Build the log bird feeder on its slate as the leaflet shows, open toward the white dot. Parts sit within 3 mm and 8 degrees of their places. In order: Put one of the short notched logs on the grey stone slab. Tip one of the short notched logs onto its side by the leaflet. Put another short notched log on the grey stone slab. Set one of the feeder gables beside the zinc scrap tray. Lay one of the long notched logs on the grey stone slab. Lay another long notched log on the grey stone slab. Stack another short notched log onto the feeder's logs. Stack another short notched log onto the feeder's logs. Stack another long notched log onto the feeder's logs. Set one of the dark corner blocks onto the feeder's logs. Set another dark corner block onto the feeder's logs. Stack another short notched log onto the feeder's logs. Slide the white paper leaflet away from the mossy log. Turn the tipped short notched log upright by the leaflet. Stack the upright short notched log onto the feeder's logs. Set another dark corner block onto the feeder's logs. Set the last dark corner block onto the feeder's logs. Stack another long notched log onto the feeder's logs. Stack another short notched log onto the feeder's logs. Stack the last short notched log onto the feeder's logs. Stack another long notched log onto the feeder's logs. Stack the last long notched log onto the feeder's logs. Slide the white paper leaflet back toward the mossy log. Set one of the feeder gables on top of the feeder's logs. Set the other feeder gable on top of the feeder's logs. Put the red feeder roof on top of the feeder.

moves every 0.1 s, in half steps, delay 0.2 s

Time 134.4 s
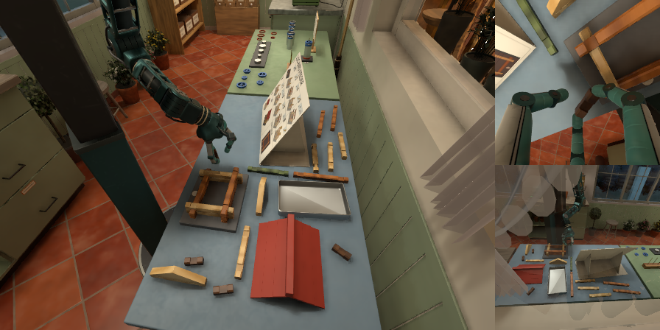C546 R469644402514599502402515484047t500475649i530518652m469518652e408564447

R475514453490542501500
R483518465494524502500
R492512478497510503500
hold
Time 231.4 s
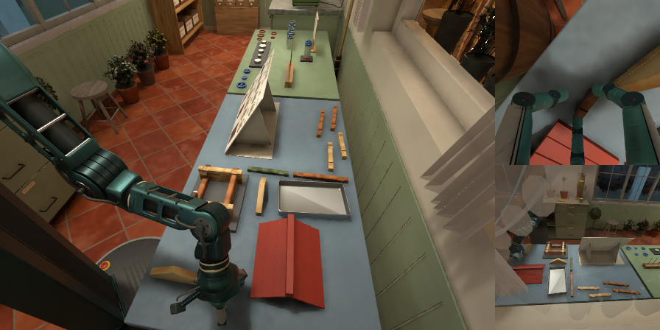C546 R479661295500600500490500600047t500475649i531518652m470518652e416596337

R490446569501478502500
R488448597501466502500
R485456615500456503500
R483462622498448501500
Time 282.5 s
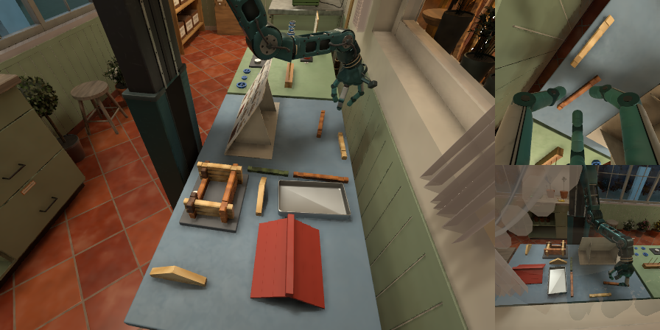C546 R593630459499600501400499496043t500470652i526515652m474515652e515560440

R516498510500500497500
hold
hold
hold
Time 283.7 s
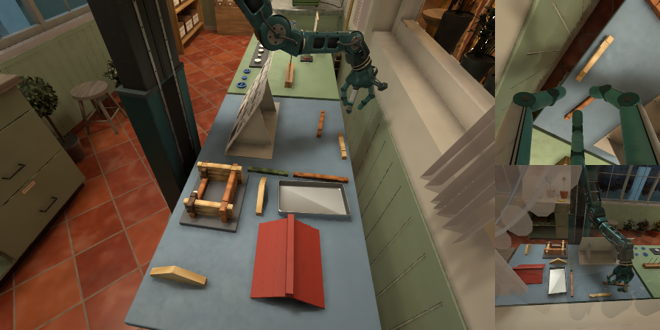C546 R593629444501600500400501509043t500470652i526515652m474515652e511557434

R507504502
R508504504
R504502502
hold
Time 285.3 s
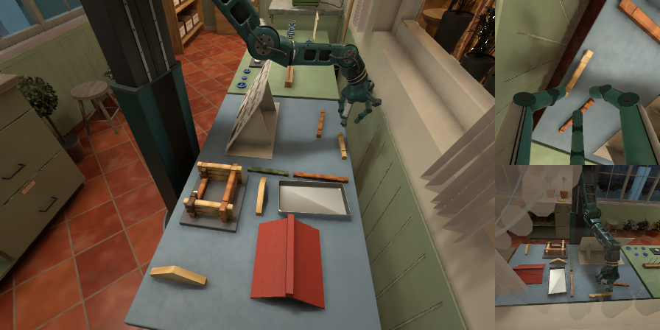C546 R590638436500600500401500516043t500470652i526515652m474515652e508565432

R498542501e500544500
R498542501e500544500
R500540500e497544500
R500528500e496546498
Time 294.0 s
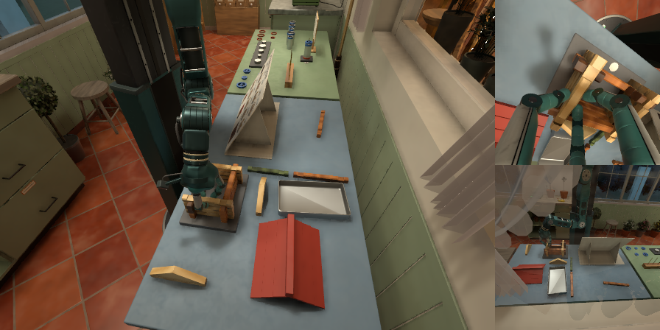C546 R466643356503599512517488598021t500478653i516509651m486508652e458596430

Ri500497500m501497499
Ri500497500m501497500
Ri500497500m500497500
Rt500505498i500497500m500498500
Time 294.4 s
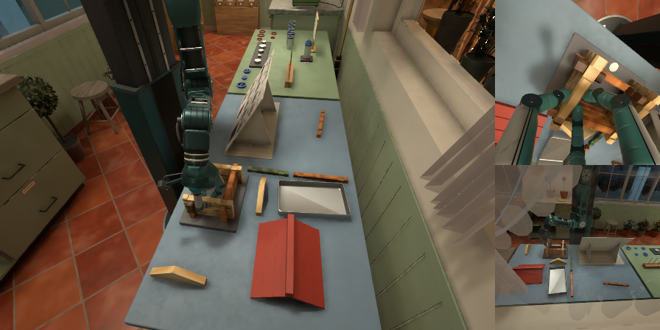C546 R466644356503599512517488598021t500478653i516509651m486508651e458596431

Rt500502500i500499500m500499500
Rt500499500i501500500m500500499
Rt500499500i501501500m499501500
Rt500499500i502501500m498501500
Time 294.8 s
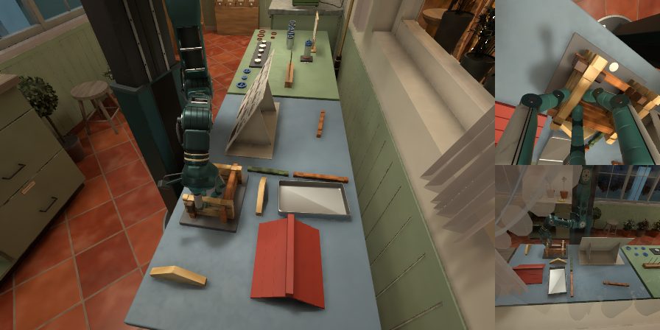C546 R466644356503599512517488598022t500477653i516509652m485508652e458596431

Rt500499500i502501500m497501500
hold
Rt500499499
R500496500t500499499i501501500m499501500
R500480500t500494499i507504500m492505500
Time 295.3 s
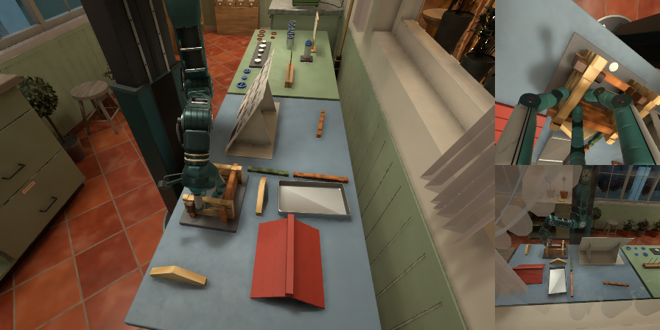C546 R466644356503599512517488598027t500475653i518510652m483510652e458596431

R506462500502498499500i507504501m492505501
R522452510512496498500t500496500m493504501
R542452525524490498500t500499500i503502501
R569464541540484495500
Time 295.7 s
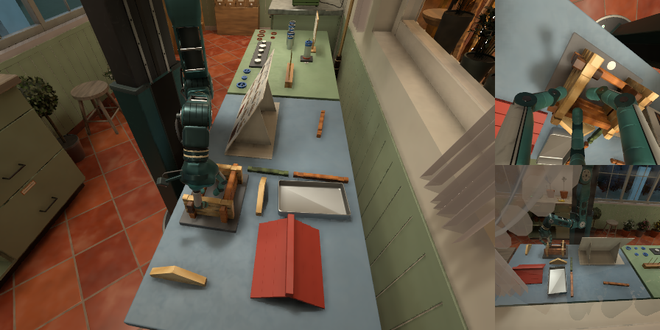C546 R467639357503599513516487598040t500470652i524514652m476514652e458596429

R592478556549478490500
R604492567554474486500
R606502572552472484500
R606510575551470486500
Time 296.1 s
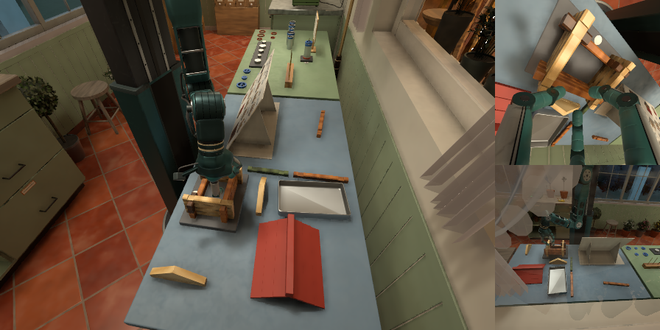C546 R482632367504591541503459591043t500469652i526515653m474515652e462596417

R604514579549466487500
R604516582546464492500
R604518582543462498500
R604518585535460504500
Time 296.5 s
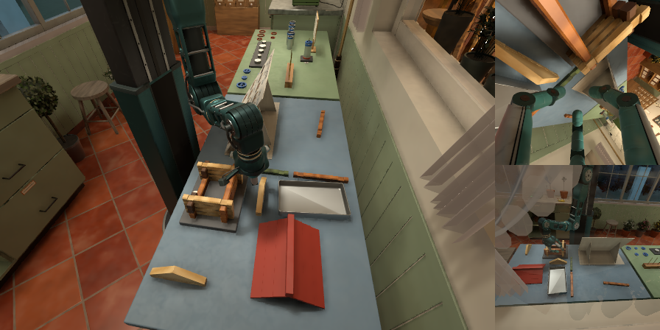C546 R503633384498571570479431569043t500469652i526515653m474515652e469594410

R602518589525458508500
R602518592513454512500
R599518595502452514500
R597518599488450510500
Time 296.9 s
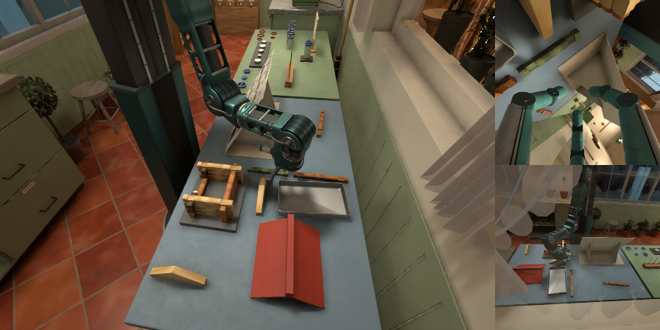C546 R524637402471553580466416543043t500469652i526515653m474515652e486589406

R595518600477450504500
R591516601468452496500
R588516604463456487500
R584516605460460474500
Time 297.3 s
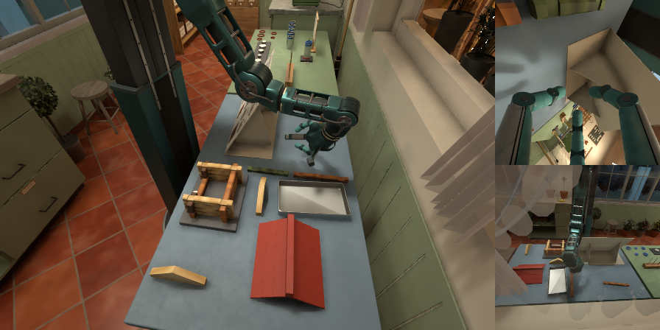C546 R543640422441556557457417537043t500469652i526515653m474515652e510578415

R581518604459462461500
R578520604462466449500
R572520604468472441500
R563524602477478436500
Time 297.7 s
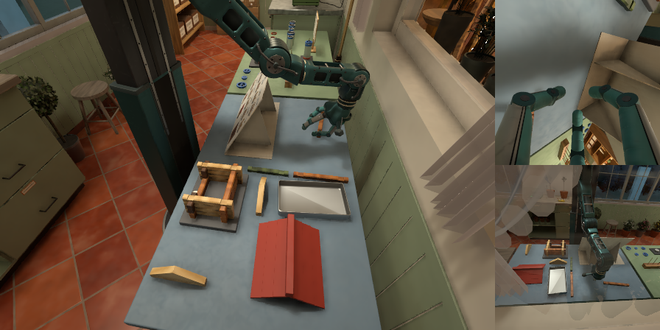C546 R561645443443580519431441542043t500469652i526515653m474515652e516573435

R554526598486480434500
R537526584495486444500
R523522567501492457500
R509518548504496473500
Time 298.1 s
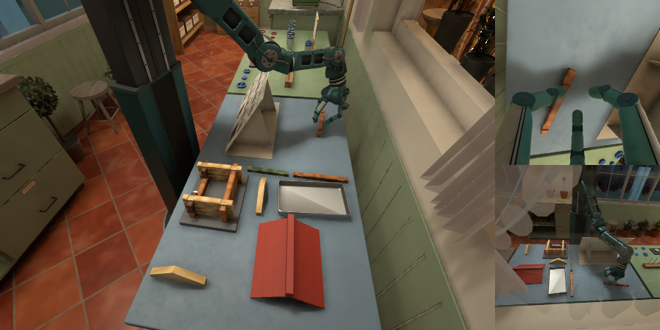C546 R574650464483599499407484534043t500469652i526515653m474515652e507578447

R503514534503498485500
R500510518
hold
hold
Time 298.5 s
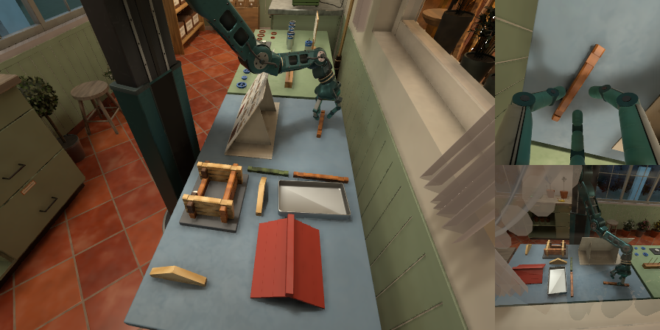C546 R577654473500600500405500531043t500469652i526515653m474515652e503580450

R499500498
hold
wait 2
R500518497i499499500m501500500
R499536496t500504499i494497498m505497498
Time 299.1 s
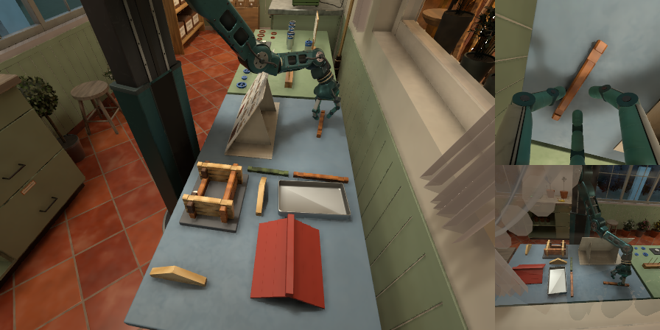C546 R577654474500600500405500531043t500469652i526515653m474515652e503580450

R499540496t500502500i498499500m502499500
R499536498i498499500m502499500
R500526500t500503499i496498499m504498499
R500516500t500504500i496498500m503498500
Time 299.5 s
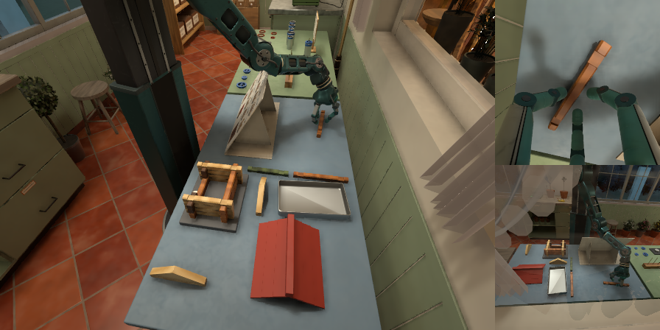C546 R576662473500600500405500531038t500472652i523513652m477513652e506578451

Rm503498501
R500502500t500503501i497498501m502499501
Rt500504500i497498500m503498500
Rt500504500i496498500m504497500
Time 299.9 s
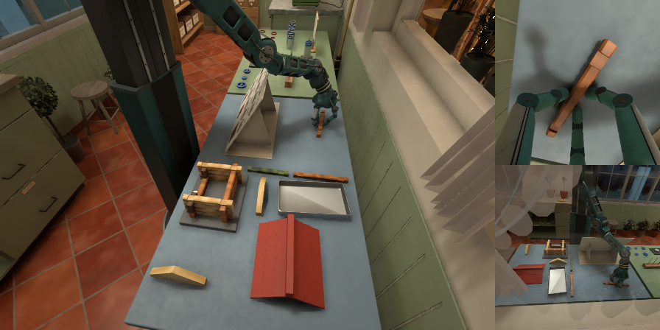C546 R577664473500600500405500531030t500476652i519511652m480511652e507576452

Rt500502500i496497500m504498500
Rt500499500i501500500m504498500
Ri501500500m505497500
Rm505497500
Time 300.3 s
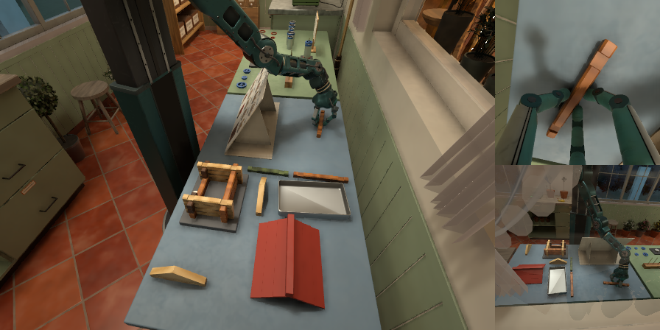C546 R577664473500600500405500531024t500477653i516509653m484509653e507576452

Rm503498500
Rt500505498i495497498m504498497
Rt500507498i493496497m505497497
hold
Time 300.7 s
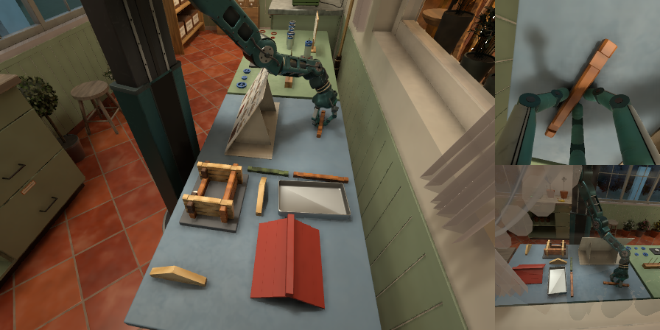C546 R577664473500600500405500531022t500476653i516509652m487508653e507576452

Ri497498498m503498498
R500498500i498499499m503498498
R500490500m503498498e499492498
R500476500e500478500
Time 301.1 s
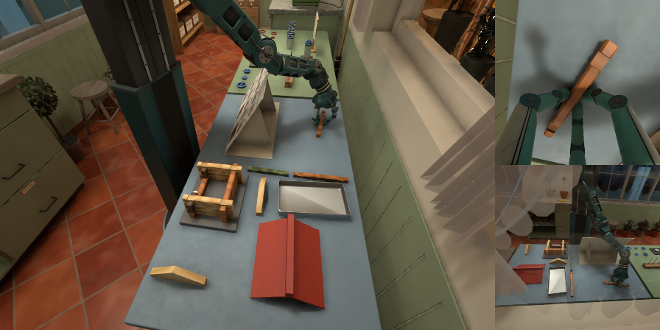C546 R577664473500600500405500531019t500477653i514508651m488507652e507576452

R500460500i499498500m502497499e499466498
R499448498i499498500m502497499e493464495
R499446498i499498499m502497499e493462495
R500450500i499497499m502497499e497458500
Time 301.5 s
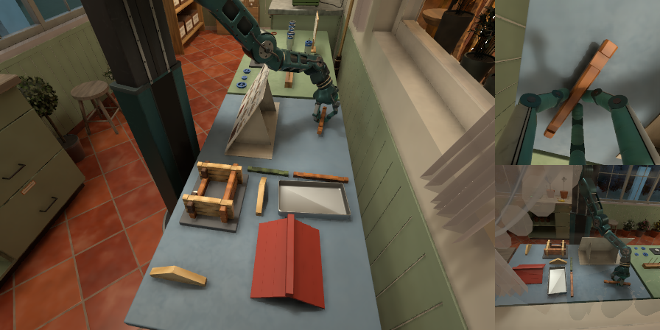C546 R577656473500600500405500531019t500477653i514508652m488507652e506571451

R500458500i499497499m502496499e500456500
R500460500i499497499m502496498e501456502
R500458500i499497499m502496498e500458500
R500460500i500497499m501496498e501456502
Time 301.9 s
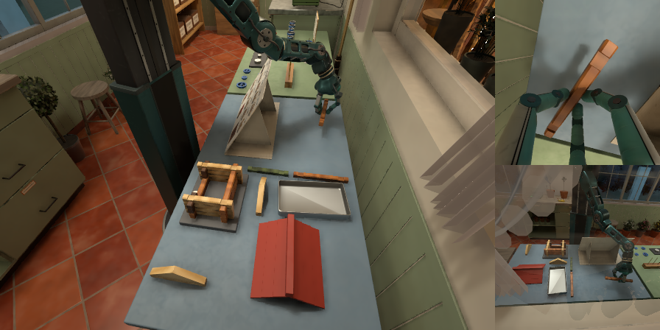C546 R577646473500600500405500531019t500477653i514508651m488507652e506562451

R500474500i500497500m501496499e510452505
R500488500i500497500m501496499e508468504
Ri500497499m501496499
Ri500497499m501496499
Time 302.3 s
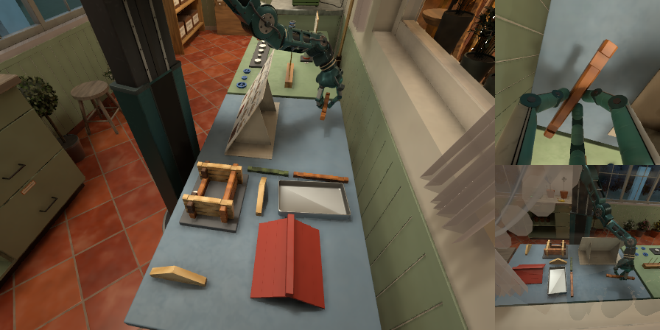C546 R577641473500600500405500531019t500477653i514508652m488507652e507553452

Ri500497499m501496499
Ri500497500m501496499
R496500495500502500500i500497500m501496499
R487502485500508500500i500497500m501496499
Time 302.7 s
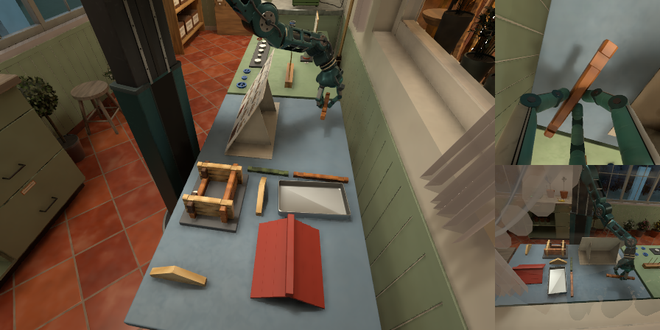C546 R577641473500600500405500531019t500477653i514508652m488507652e507553452

R476504468501514502500t500506497i500497499m501496499
R460504447503524503500i500497499m501496499
R445502429504534507500i500497499m501496499
R432500414505544512500i500497499m501496499
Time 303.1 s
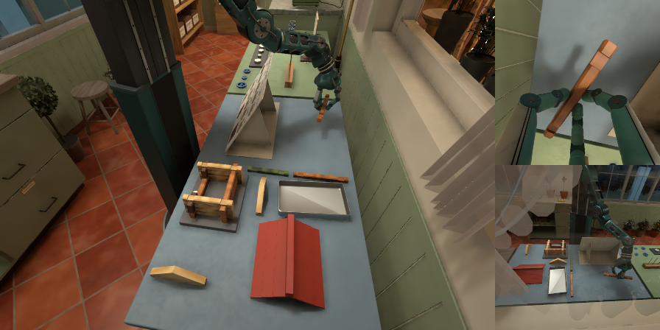C546 R572641467499600501409499541019t500477652i514508652m488507652e500559447

R427498405506554513500i500497500m501496499
R421498401507560515500i500497500m501496499
R419496401509564516500i500497500m501496499
R417494402510568515500i500497499m501496499
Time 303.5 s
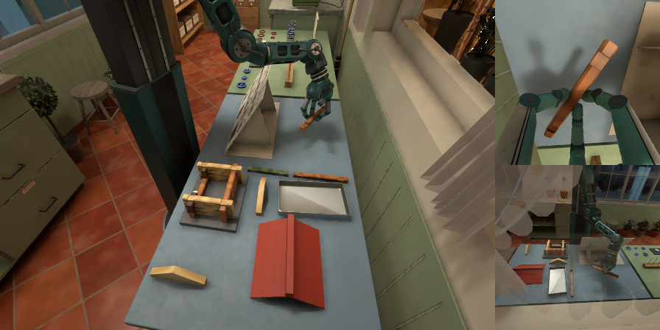C546 R556641448492599507430489571019t500477652i514508652m488507652e487568436

R415492407509572513500i500497499m501496499
R414492408506574513500i500497499m501496499
R411492408506576513500i500497499m501496498
R408490410505578509500i500497499m501496498
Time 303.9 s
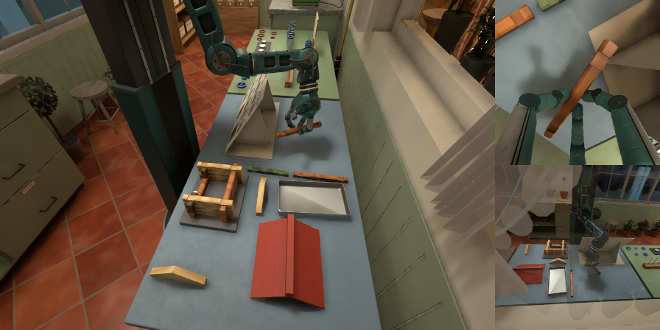C546 R539639428490598519475479594019t500477652i514508652m488507652e475572428

R406488414504580507500i500497500m501496499
R404488418501580507500i500497499m501496499
R403488420498580507500i500497499m501496499
R401488424495580507500i500497499m501496499
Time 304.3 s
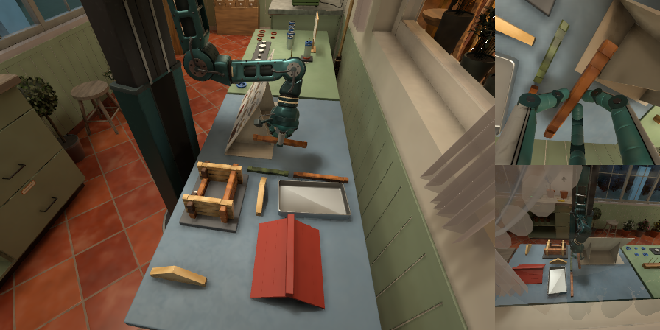C546 R519637410499596527531475592019t500477652i514508652m488507652e461573426

R398488426492582506500i500497500m501496499
R396488431490582506500i500497500m501496499
R395488432487580506500i500497500m501496499
R392490434485578507500i500497499m501496499
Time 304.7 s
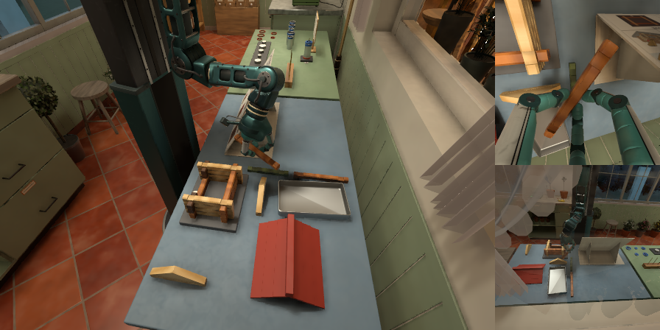C546 R498634395510597521578479559019t500477652i514508652m488507652e452573431

R390494439487574509500i500497499m501496499
R388502443488570508500i500497499m501496499
R392512450488562508500i500497500m501496499
R405520460492550506500i500497500m501496499
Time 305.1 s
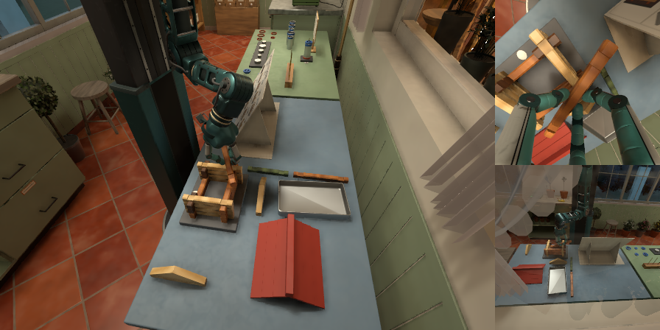C546 R476633382514599506598485511019t500477652i514508651m488507652e452572437

R424524470497536505500t500506498i500497499m501496498
R448520479498524504500i500497499m501496499
R468514487498512504500i500497499m501496499
R485508495i500497500m501496499
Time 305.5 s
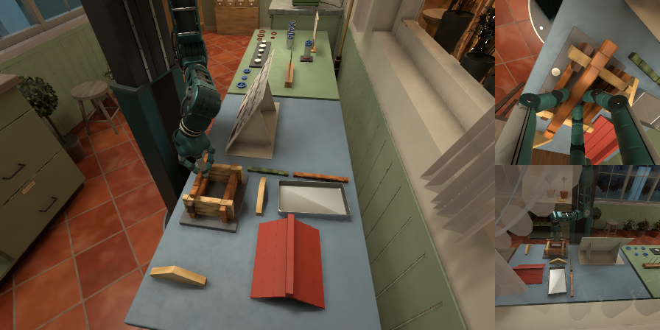C546 R459637375512599499598488483019t500477652i514508651m488507652e456573437

R495504497498502501500i500497500m501496499
Ri500497500m501496499
Ri500497499m501496499
Ri500497499m501496499
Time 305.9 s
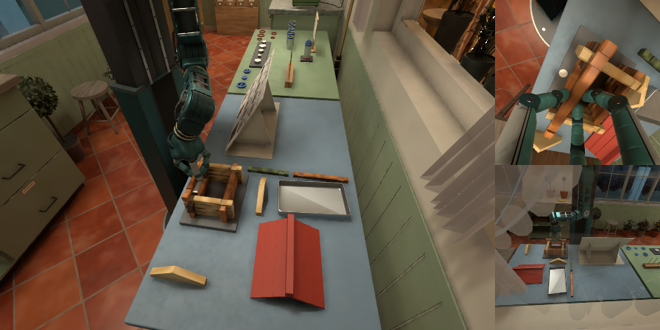C546 R457638375512599498597488481019t500477652i514508652m488507652e456573437

Ri500497499m501496499
Ri500497500m501496499
Ri500497500m501496499
Ri500497499m501496498
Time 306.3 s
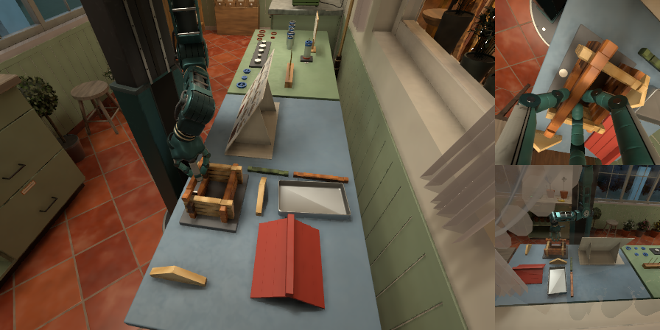C546 R457638374511599498597488481019t500477652i514508652m488507652e456573437

Ri500497499m501496499
R500500500500498500500i500497499m501496499
R504504499499494498500i500497499m501496499
R506508498500492497500i500497500m501496499
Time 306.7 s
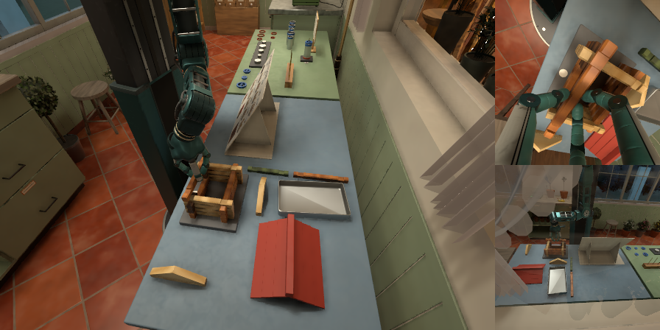C546 R457638374511599498598488481019t500477652i514508652m488507652e456573437

R504510499i500497500m501496499
R502508499i500497500m501496499
R500506500i500497499m501496499
R500504500i500497499m501496499
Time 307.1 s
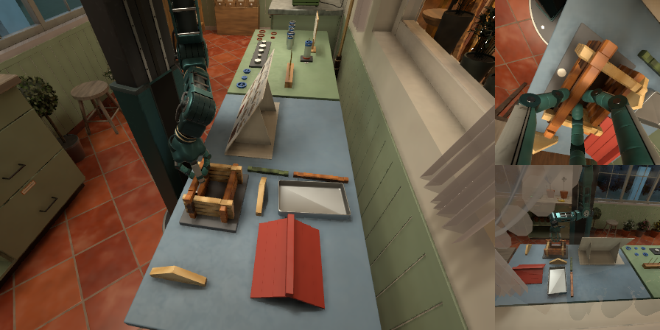C546 R458640374513599499598487485019t500477652i514508652m488507652e456573437

R500502503i500497499m501496499
Ri500497499m501496498
R497500497500498500500i500497499m501496498
R496502495i500497500m501496499
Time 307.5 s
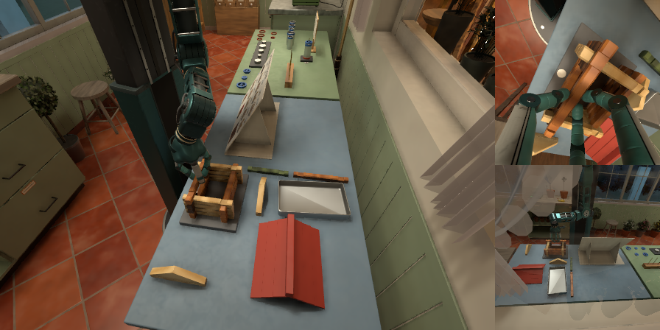C546 R458640375513599499598487485019t500477652i514508651m488507652e456573437

R496502498500502500500i500497500m501496499
R497500503500504500500i500497499m501496499
R500502503498500501500i500497499m501496499
R501504502i500497499m501496499
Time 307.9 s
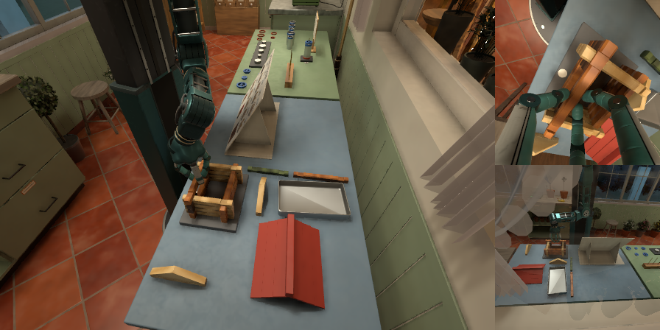C546 R458641374513599499598487484019t500477652i514508652m488507652e456573437

R503504500500498500500i500497500m501496499
R503504500i500497500m501496499
Ri500497500m501496499
R501502502i500497499m501496499
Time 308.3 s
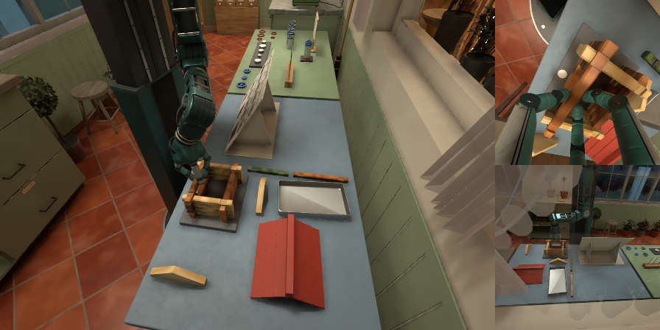C546 R458642374512599498598487485019t500477652i514508652m488507652e456573437

Ri500497499m501496499
Ri500497499m501496499
Rt500504499i500498500m501497499
Rt500501500i500499500m500499500
Rt500499500i501500500m499500500
Rt500499500i502501500m498501500
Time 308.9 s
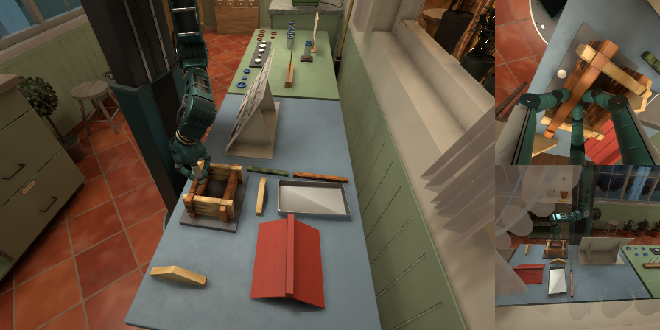C546 R458642374512599498598487486020t500476653i514508652m487507652e456573437

Rt500498499m498501500
Ri502501500m498501500
Ri502501500
hold
